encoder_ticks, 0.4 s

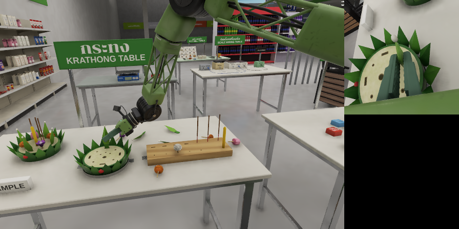R joints -2 65 91 111 48 -140, 1054 196 79, 49 71 -50, 73 -65 -21, 9. Torso joints 816. Base. Camera 328 597 490, 60 -71 -36, -77 -63 -3
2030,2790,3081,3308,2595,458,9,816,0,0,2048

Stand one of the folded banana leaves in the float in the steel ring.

2030,2806,3074,3315,2599,446,8,815,0,0,2048
